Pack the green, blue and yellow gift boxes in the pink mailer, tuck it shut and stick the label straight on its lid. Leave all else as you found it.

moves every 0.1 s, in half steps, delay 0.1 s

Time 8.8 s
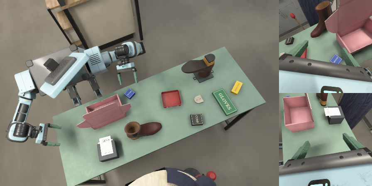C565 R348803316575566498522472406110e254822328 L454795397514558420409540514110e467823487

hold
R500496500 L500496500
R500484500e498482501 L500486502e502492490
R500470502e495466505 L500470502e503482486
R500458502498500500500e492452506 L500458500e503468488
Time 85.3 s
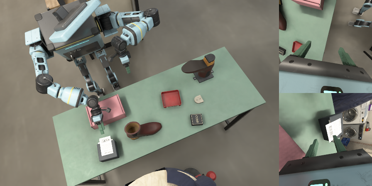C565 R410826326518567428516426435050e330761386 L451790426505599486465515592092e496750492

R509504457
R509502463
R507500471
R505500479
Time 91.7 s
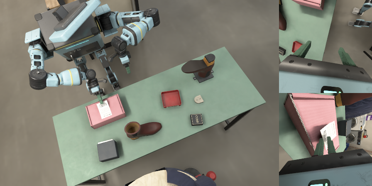C565 R403823377528566431525425438013e327748387 L451790426505599486465515592092e496749492

R487482534
R488484530
R492488525
R494494515
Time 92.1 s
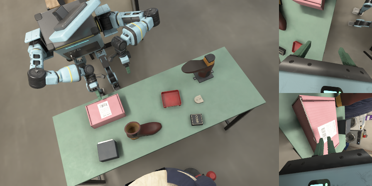C565 R401819384528566431525425438013e327745388 L451790426505599486465515592092e496749492

hold
hold
hold
hold
R508502477506500501487
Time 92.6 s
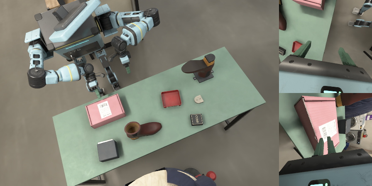C565 R400819385528566431525425438013e327745388 L451790426505599486465515592092e496749492

R519506451513500505500e483502494
R524508432519500507500e483504494
R528508422521500507500e489512493
R529510417521500507500e497514495
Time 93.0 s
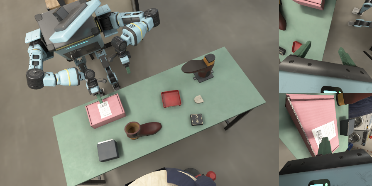C565 R404820374525574438528433431000e325745387 L451790426505599486465515592092e497750492

R528518422521500507500e509526496
R522522438515500506500e511530497
R515526456510500502500e509532496
R508526475e509524498
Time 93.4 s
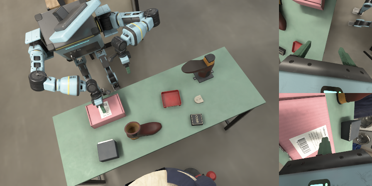C565 R410824359520583448531444423000e326750386 L451790426505599486465515592092e496750492

R504524491e508514500
R501512496
R500504500
hold
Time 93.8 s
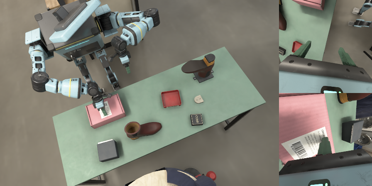C565 R411828357520583449531445422000e328754386 L451790426505599486465515592092e496750492

hold
R500498502
R499492504
R495488511
R493486519
R489490526
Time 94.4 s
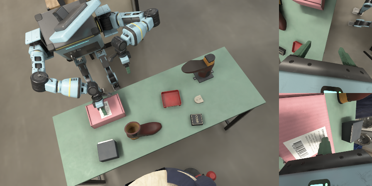C565 R410826358520584449531445422000e327753386 L451790426505599486465515592092e496750492

R488498532
R488508530
R493516521
R495518511
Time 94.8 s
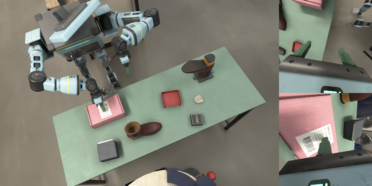C565 R408826364521583449531445422000e325751386 L451790426505599486465515592092e496750492

R499514506
R500508502
R500506502
R499500504
